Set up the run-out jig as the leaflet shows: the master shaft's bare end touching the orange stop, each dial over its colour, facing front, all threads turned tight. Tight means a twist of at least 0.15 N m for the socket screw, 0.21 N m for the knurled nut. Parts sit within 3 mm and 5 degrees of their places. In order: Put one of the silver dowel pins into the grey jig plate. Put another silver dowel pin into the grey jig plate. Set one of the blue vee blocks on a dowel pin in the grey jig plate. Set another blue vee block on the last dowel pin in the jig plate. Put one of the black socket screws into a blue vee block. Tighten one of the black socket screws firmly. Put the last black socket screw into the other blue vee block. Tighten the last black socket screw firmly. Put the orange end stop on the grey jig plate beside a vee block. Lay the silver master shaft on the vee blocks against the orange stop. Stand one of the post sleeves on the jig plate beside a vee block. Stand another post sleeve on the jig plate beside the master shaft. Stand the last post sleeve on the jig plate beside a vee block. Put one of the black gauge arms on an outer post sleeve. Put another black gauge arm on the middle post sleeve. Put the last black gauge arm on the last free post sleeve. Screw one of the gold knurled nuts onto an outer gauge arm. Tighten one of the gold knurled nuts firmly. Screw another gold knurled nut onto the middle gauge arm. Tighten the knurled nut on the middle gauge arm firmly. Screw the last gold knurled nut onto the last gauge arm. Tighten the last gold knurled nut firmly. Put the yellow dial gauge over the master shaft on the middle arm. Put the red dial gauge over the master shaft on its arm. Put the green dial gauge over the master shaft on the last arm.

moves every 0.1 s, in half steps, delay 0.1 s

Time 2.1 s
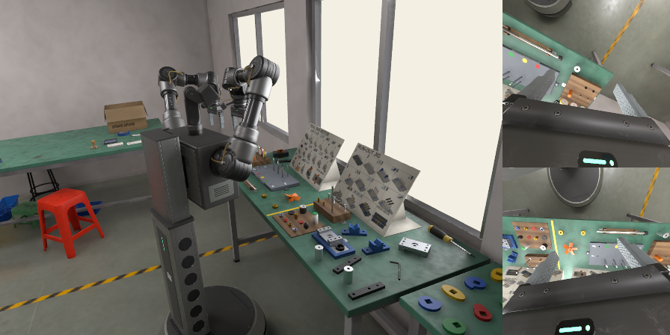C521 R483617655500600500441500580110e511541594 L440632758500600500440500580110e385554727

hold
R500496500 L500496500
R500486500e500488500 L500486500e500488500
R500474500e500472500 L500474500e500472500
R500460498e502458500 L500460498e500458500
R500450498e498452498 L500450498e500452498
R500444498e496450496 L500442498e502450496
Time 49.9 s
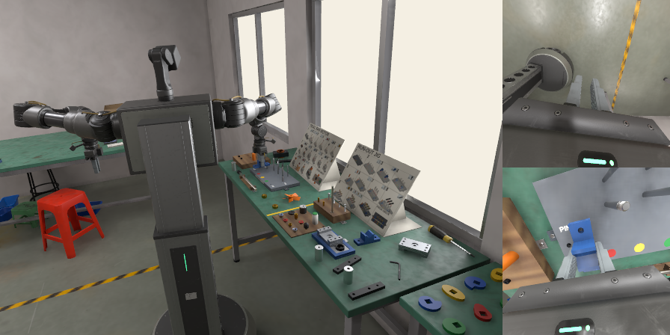C521 R503696746500600500535500406034e518594696 L294656658500600500485500599018e256570615

R500528498
R500522500
R500510500
hold
hold
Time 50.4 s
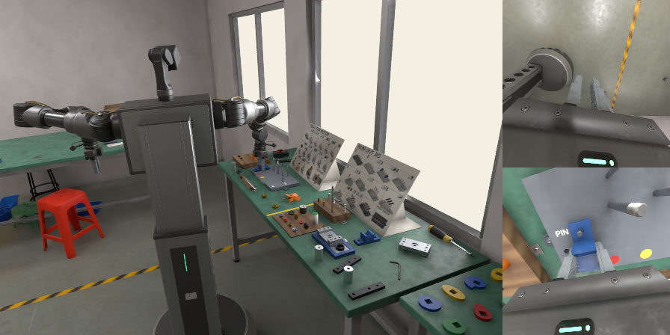C521 R503701746499600500535500406034e517598696 L294656658500600500485500599018e256570615

R500502500500500498510
R500502500500500498507
hold
hold
R500490500
R500468498
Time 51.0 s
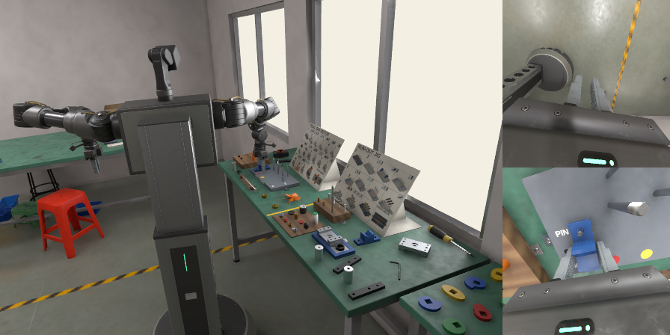C521 R503701746500600500535500406041e516598696 L294656658500600500485500599018e256570615

R500440498
R502416498
R506400498500498500500
R508392496500494500500
R515394487500488500505e535428480
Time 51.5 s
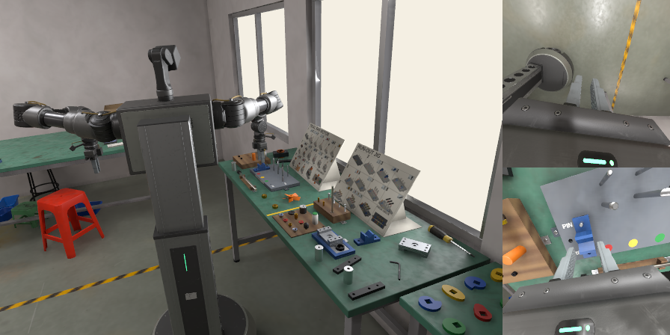C521 R504682746500600500536500407041e523585694 L294656658500600500485500599018e256570615

R525398479498482500500e539428474
R540408468498472500500
R554422457498462500500
R566446451498456500500
R570470448498452500500
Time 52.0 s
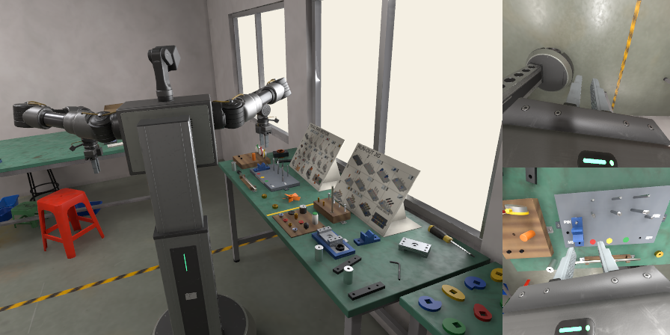C521 R513659739500600500557500418041e536570684 L294656658500600500485500599018e256570615

R564490453500456500500
R552498459500464500500
R537500470500474500500
R525500481498482500500
R513500489498490500500
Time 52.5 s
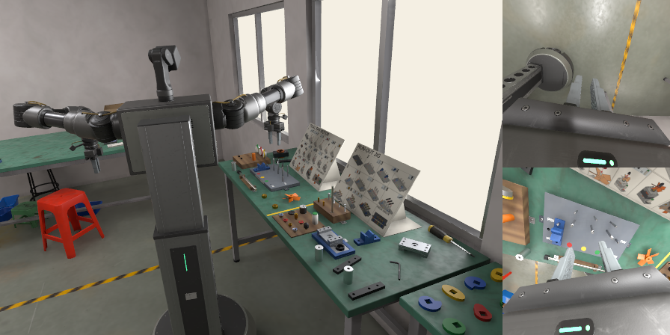C521 R526657728500600500580500440046e546570674 L294656658500600500485500599018e256570615

hold
hold
hold
B500500495
B500500481
R502500498 B500500462
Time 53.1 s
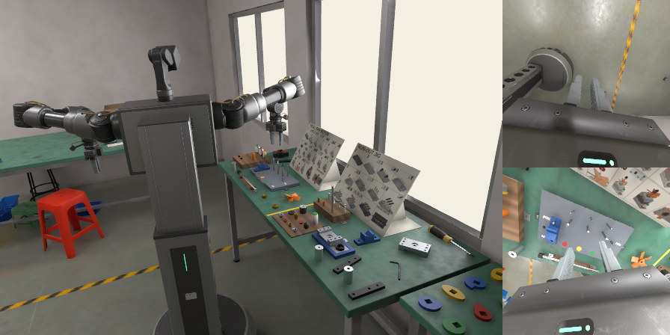C521 R528657726500600500581500441046e548570671 L295656659500600500485500599018e257570618

L504498502 B500500449
R508502498 B500500448
L504498502 B500500459
R498498500 B500500477
R492496502 L494502498 B501500490
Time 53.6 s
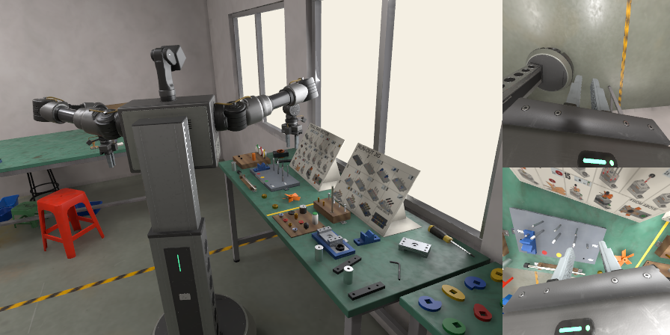C521 R551658706500600500571500429046e560570649 L309656677500600500501500600018e264570643

R490496504 B503500490
L496502498 B506500481
R504502500 L504500502 B509500470
B512500460
B514499451
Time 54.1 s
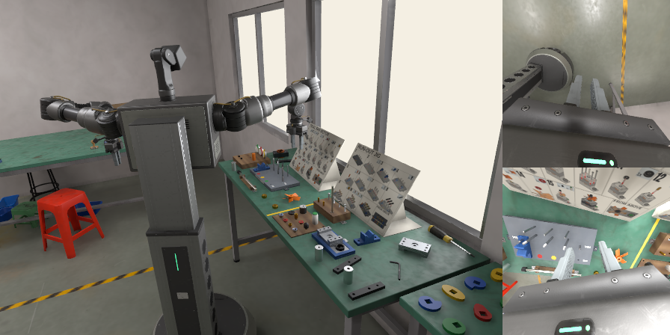C521 R557657699500600500565500424046e565570641 L315656687500600500508500600018e269570658

R502500500 B516499443
R500500498 L498500502 B519499437
B521499431
R502502500 B522499426
B523498421
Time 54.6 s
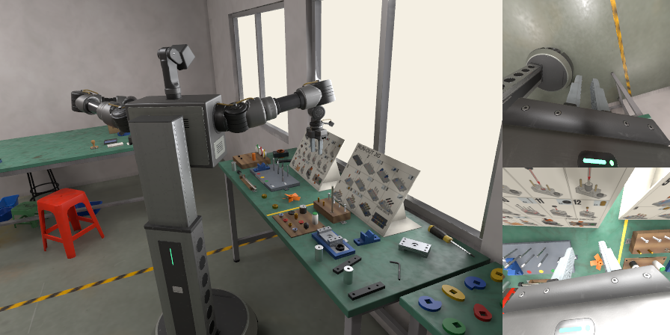C521 R581657673500600500547500412046e575570613 L342656717500600500530500595018e292570700

L504498498 B524498418
B525498417
R500498498 B525498418
B524498417
B523498419
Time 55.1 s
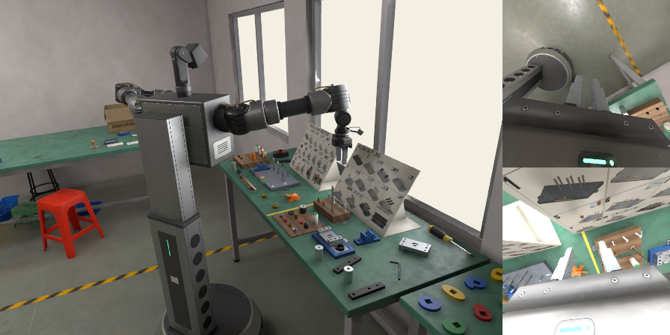C521 R603657632500600500518500402046e579570576 L387656744500600500557500582018e335570744

R500500498 B523498422
B522498427
B520498433
B518499441
R498498502 B516499448
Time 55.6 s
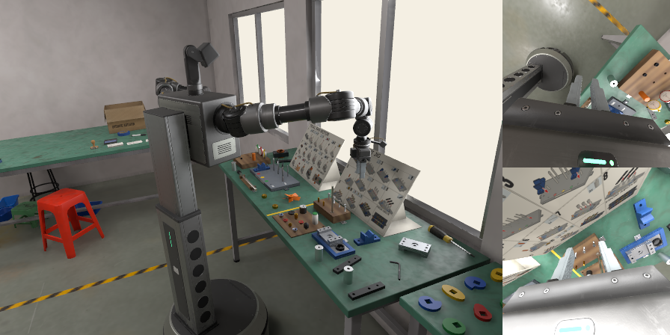C521 R610657592499600500492500400046e573570545 L433656757499600500577501564018e380570770

L496500500 B513499455
B510499464
B507499474
R498498502 L496500500 B504499484
R498498504 L494500500
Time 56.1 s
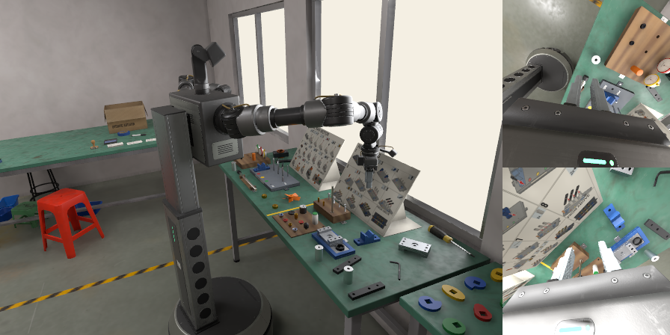C521 R610657571499600500478500402046e567570532 L456656759499600500585501553018e402570778

hold
hold
hold
hold
hold
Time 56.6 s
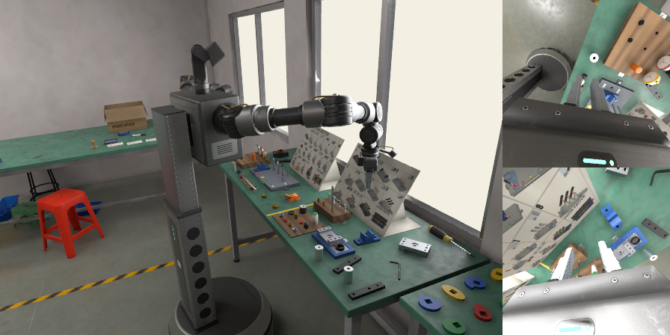C521 R610657571500600500478500402046e568570532 L456656759500600500585500552018e402570778

hold
hold
R495498486500492500500 B500500500
R492500468500482500500
R485506445500468500500
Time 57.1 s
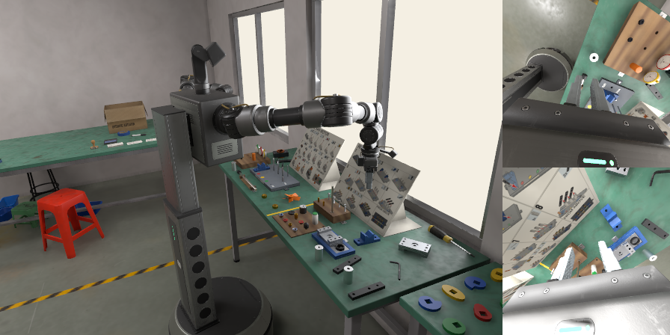C521 R609657569500600500481500402046e566570530 L456656759500600500585500552018e402570778

R480516427500458500500
R480538419500454500500
R482564425500456500500
R485592441500464500500
R490606458500476500500
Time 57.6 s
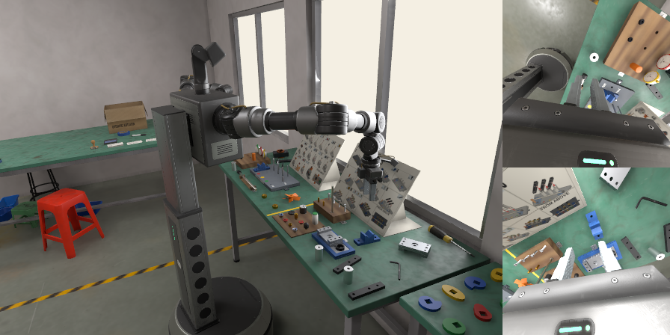C521 R605666552500600500517500401046e560576518 L456656759500600500585500552018e402570778

R495606478500486498500e502554500
R497598488500494498500e506552508
R498574496e504540510
R500548500
R500522502
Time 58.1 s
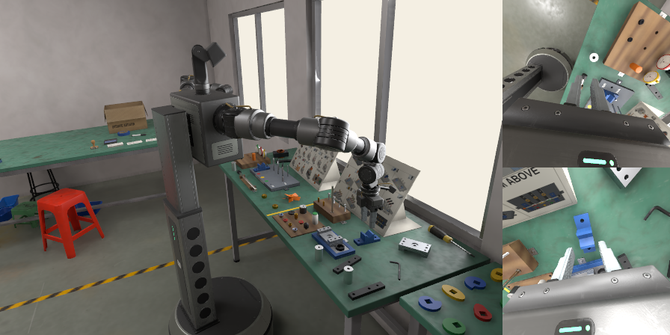C521 R604690547500600500526500403046e561587520 L456656759500600500585500552018e402570778

hold
hold
hold
R500500500
hold
hold
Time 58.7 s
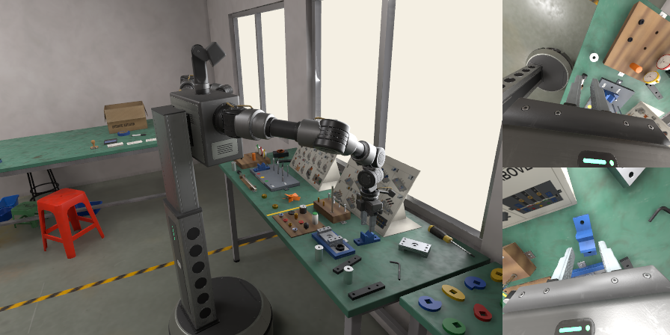C521 R604692547500600500525500403046e561587520 L456656759500600500585500552018e402570778

R500502500
hold
hold
hold
R500520500
R502540500500498500500
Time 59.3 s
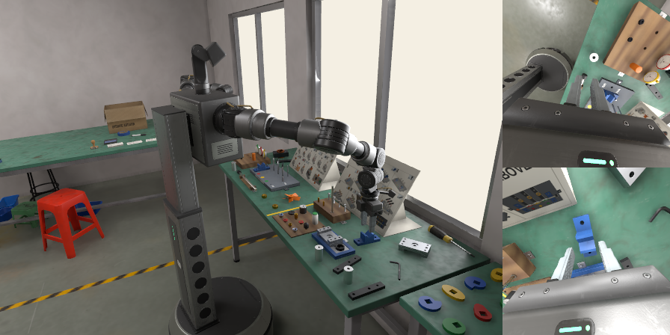C521 R604693547500600500525500403046e562588520 L456656759500600500585500552018e402570778

R500556500
R500556502
R500546500
R500530500
R500514500
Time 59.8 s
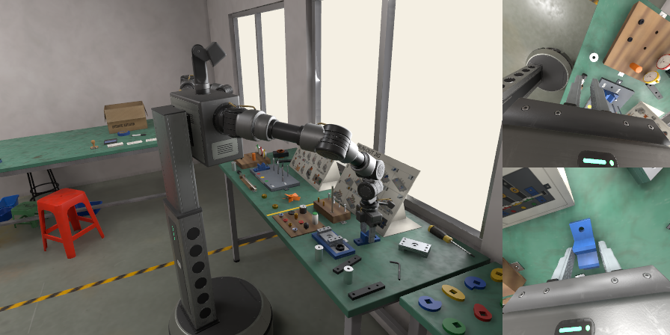C521 R604705547500600500526500404046e564594525 L456656759500600500585500552018e402570778

hold
R500500500
R500500500500500500460
R500500500500500500460
R500500500500500500460
R500500500500500500462
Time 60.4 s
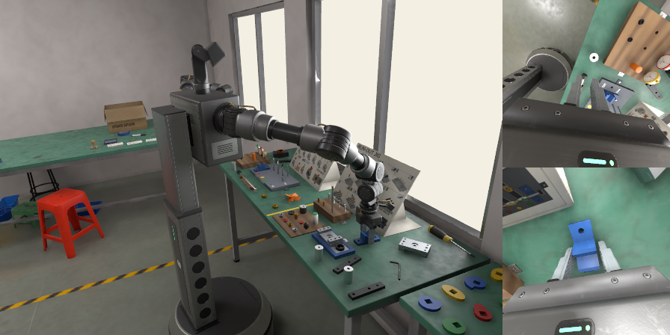C521 R604706547500600500526500404034e564595525 L456656759500600500585500552018e402570778

hold
hold
R500496500
R500476500
R500448500
R498414504
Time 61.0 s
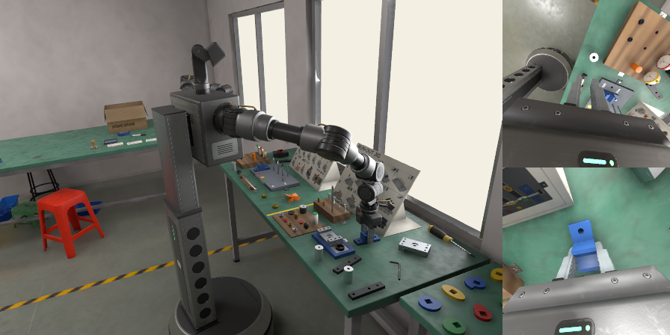C521 R604703547500600500526500404034e563593523 L456656759500600500585500552018e402570778

R494388508
R489378517e482444469
R485382527
R478390541
R471398556
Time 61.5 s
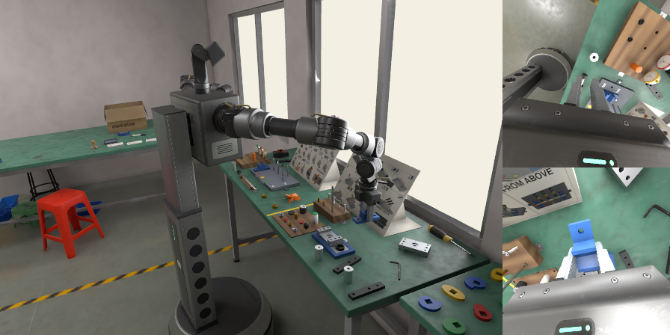C521 R602677551501600500526500403034e559581516 L456656759500600500585500552018e402570778

R461410570500498500500
R454424582e513456525
R447444593500498502500e522456539
R443458601500498502500e529458553
R441472605e531458561
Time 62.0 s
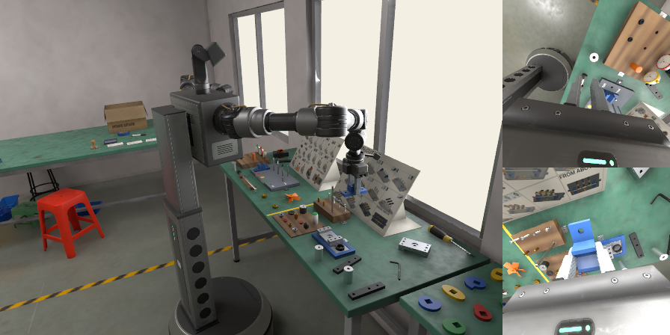C521 R591658570501600500527500404034e562571523 L456656759500600500585500552018e402570778

R441484605500498500500e534464570
R441490605500496500500e536476580
R439494607e536484588
R439498605e533482598
R439498607502498502500
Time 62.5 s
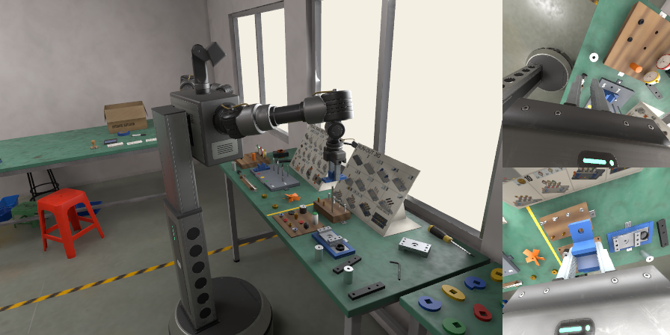C521 R577656597501600500529499404034e571565543 L456656759500600500585500552018e402570778

R439496607
R439496605500498502500
R439496605500498500500
R441496603500496500500e504490622
R441496603e496490620
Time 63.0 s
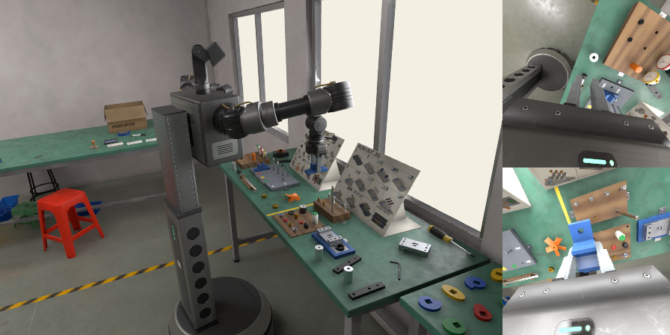C521 R562656623500600500531500405034e576563572 L456656759500600500585500552018e402570778

R439498605e488496625
R439498605502498500500e480498621
R441496605e472498620
R441496603500498500500e468502614
R441496601500498500500e461500608
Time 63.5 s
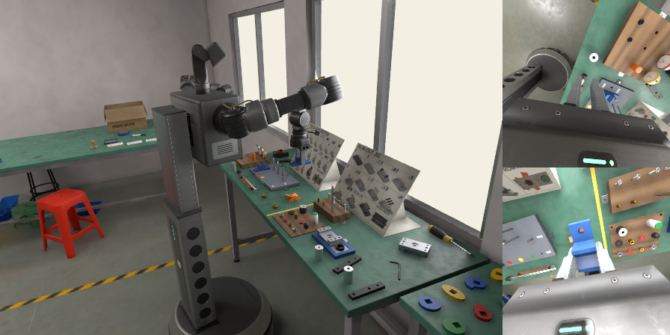C521 R548656650500600500532500405034e571563603 L456656759500600500585500552018e402570778

R441496603e455504606
R443498603502498500500e449504601
R441508603e445512599
R445522597502498500500e441524595
R446542591e440538589
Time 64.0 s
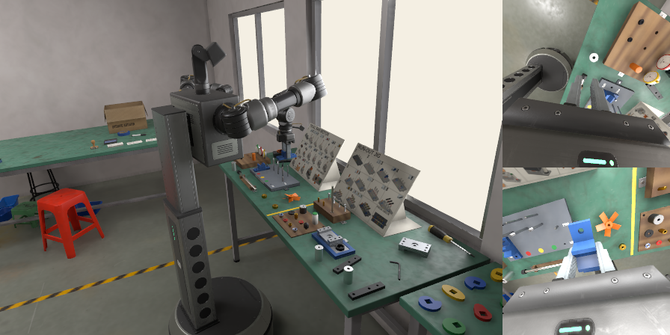C521 R533657676500600500534500406034e558566629 L456656759500600500585500552018e402570778

R454562580500498500500e442550579
R463584564500498500500e447566567
R476596545e460582546 Le500502500
R487602525
R495594510
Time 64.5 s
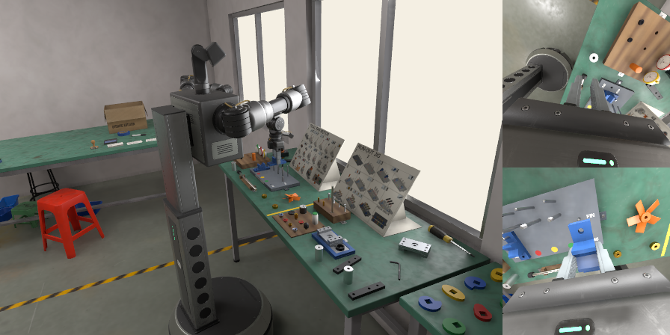C521 R523677694500600499535499406034e546583644 L456656759500600500585500552018e402571778

R500570502
R502546498
R502522498
hold
hold
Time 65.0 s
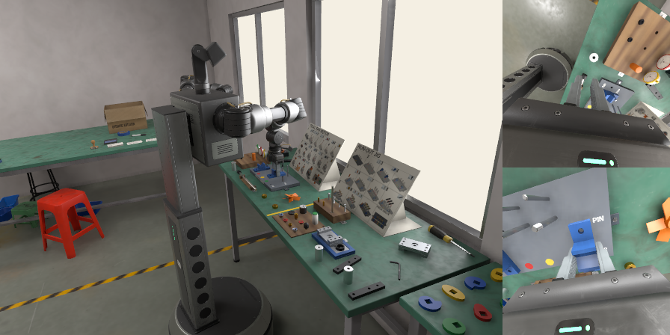C521 R523691694500600500535500406034e544592646 L456656759500600500585500552018e402571778

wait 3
R500496498
hold
hold
R500496498
hold
hold
R500504500500498500500
R498512498
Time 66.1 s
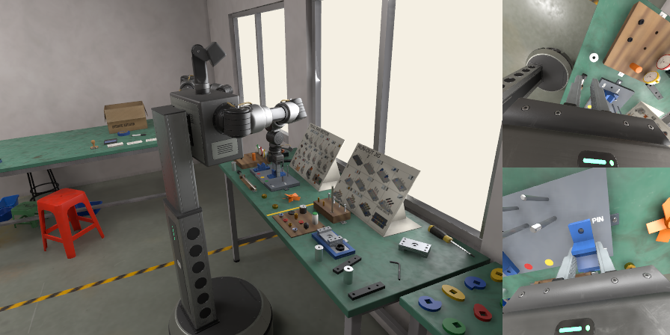C521 R523691694500600500536500407034e544592645 L456656759500600500585500552018e402570778

R498518498
R500520500
R502524500
R500526498
R500526500
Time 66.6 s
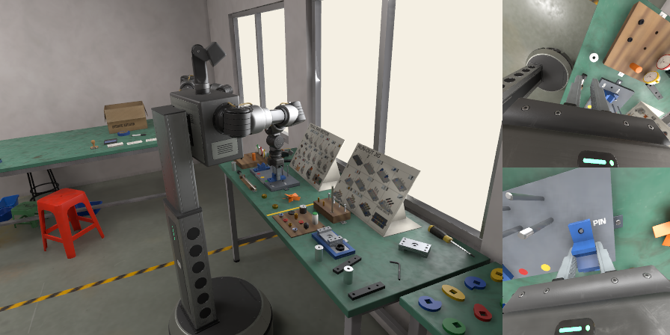C521 R523698694500600499536500407034e543597646 L456656759500600500585500552018e402571778

R500520500
R500512500
R500502498
hold
hold
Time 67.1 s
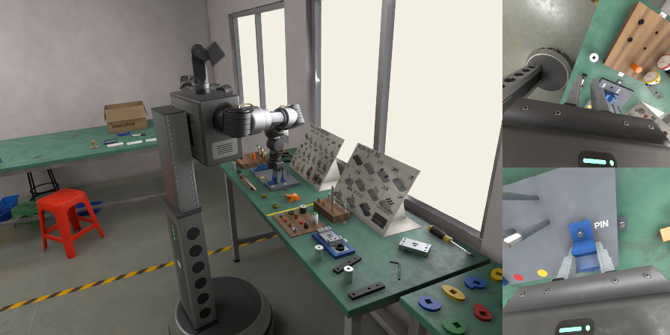C521 R523701694500600500536500407034e542599646 L456656759500600500585500552018e402570778

hold
R500502500500500500510 L503500520500500500508
R500498500500500500507 L508500542500498500500
R500480500 L516500571500496500500
R500454500 L519500591500496500500
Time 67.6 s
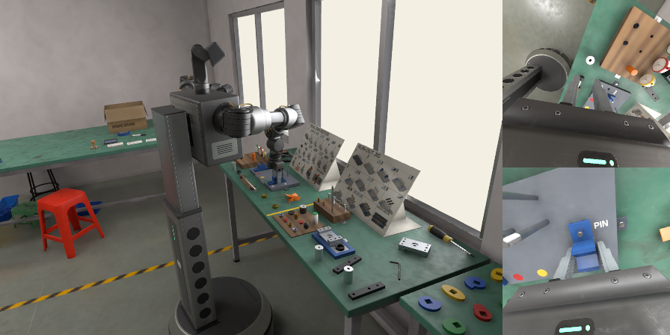C521 R523699694500600500536500407041e542598646 L458656766500600500585501553026e401571778

R502422498 L521504603500496500500
R502398496 L521510605502496500500
R505388486500500500500e525414483 L521522601502494500500e532498504
R509390474 L519536597
R516396457 L518556587502496498500
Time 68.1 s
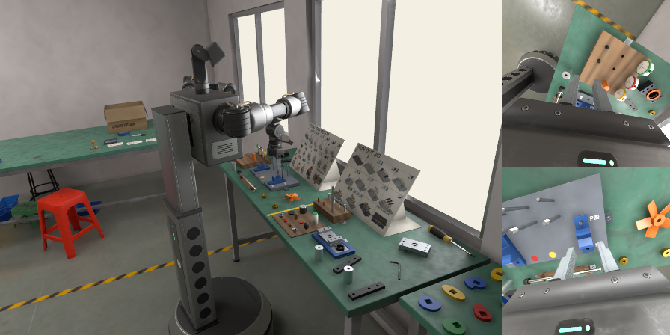C521 R524676692500600501536500407041e548580642 L463660792500600499582501557026e408572778

R523404441e539412448 L516574575
R530422422e543414436 L511590556502498500500
R533440408e548432423 L508596538502498500500e540554504
R539460398 L505594520
R543474392 L501586510
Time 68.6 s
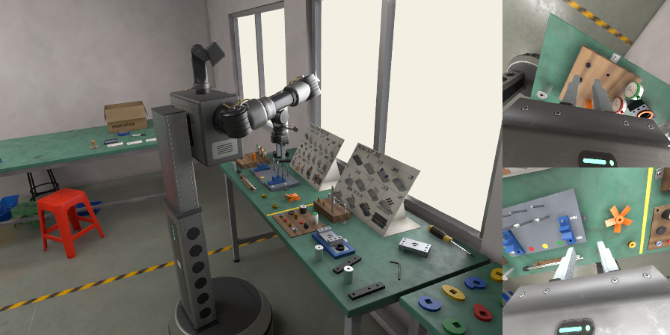C521 R531657672500600501536500407041e560563625 L466682805500600499581501558026e419583779

R543488390 L502564502
R542496388 L500542500
R540500388 L502520498
R540500388e535492392
R542500388
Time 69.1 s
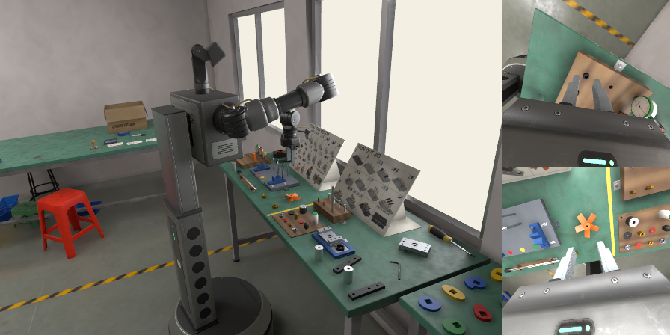C521 R542656645500600501536500407041e572561598 L466692805500600499581500558026e422588779

R543500390
R541502390
R541500390
R541500390e500502372
R543500390e489504370
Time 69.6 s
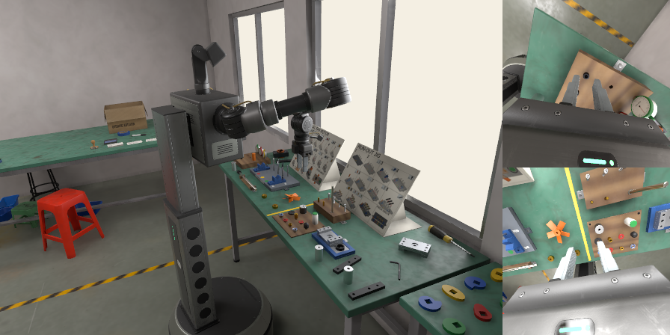C521 R552656617500600500536500407041e575562567 L466692805500600500581500558026e422588779

R543500392e481510369
R543500392e473516365 L498500500
R541500390e463520366
R541500390e454520376
R539500400
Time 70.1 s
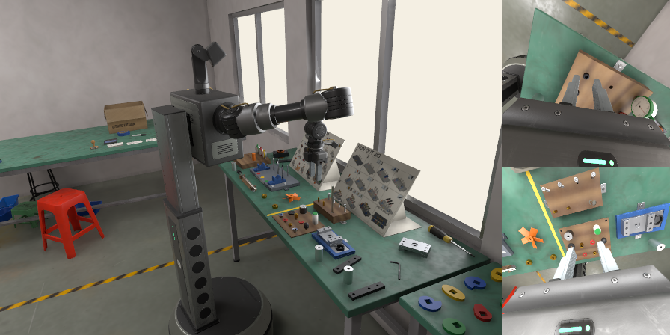C521 R563656589500600500536501407041e567566533 L466692805500600500581500558026e422588779

R534500412
R525500435
R516500457
R509500480
hold
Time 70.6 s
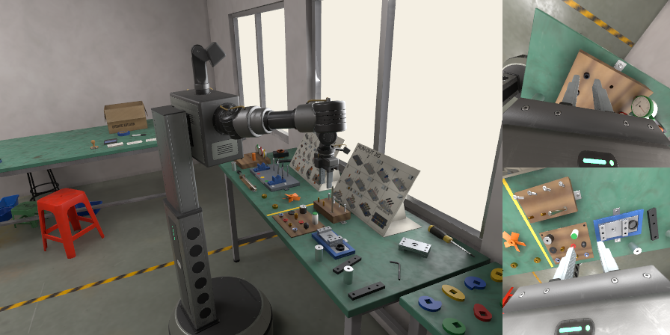C521 R568656574500600500536501407041e559571517 L466692805500600500581500558026e422588779

hold
hold
hold
hold
L502516500
L502534500
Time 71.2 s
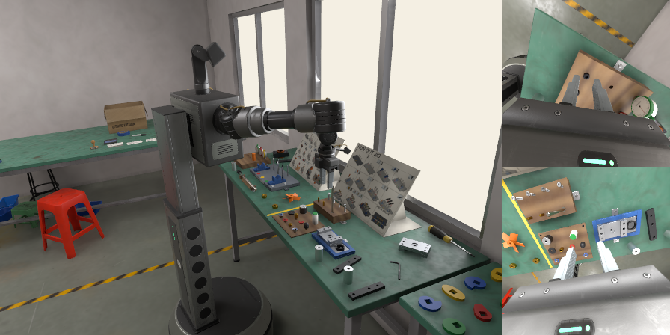C521 R568656574500600500536500407041e559570518 L466693805500600500581500558026e422589779

L500538500
L500530500500500500474
L500516500
hold
hold
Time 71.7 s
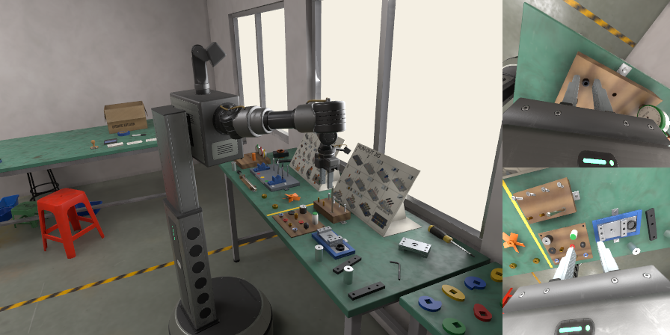C521 R568656575500600500536500407041e559570518 L466699806500600500581500558012e424592779

hold
hold
L500498500
L500480500
L500458500
L500434500
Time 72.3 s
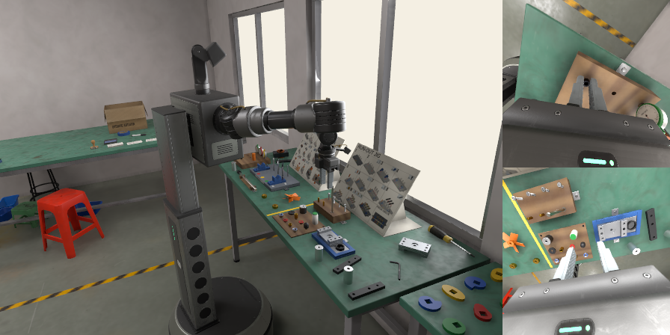C521 R568656575500600500536500407041e559570518 L466695806500600500581500558012e423590779

L500420498500498500500e478454505
L504404494500496500500e476444503
L507398482500490502500
L520422455500472502500
L532458426500456502500
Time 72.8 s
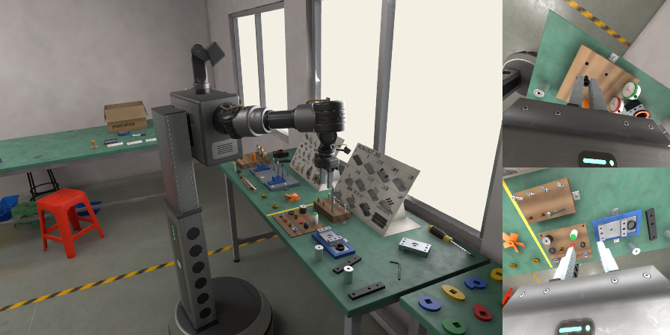C521 R568656575500600500536500407041e559570518 L468673801500600500576499566012e417579779

L543484406498444500500
L549496397498438500500
L551500393498436500500e540504498
L551500393498436500500e548502498
L551500391498434500500e558500495
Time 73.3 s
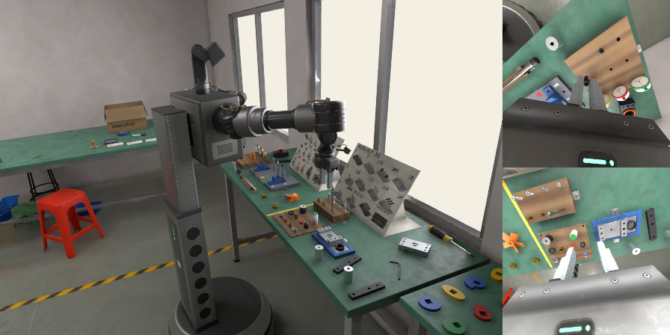C521 R568656575500600500536500407041e559571518 L480671776500600500532500595012e424579779

L549500391498434500500
L549502391500434500500e576496488
L547506398500438500500e583492482
L542528412498446500500e579506480
L536552426498454500500
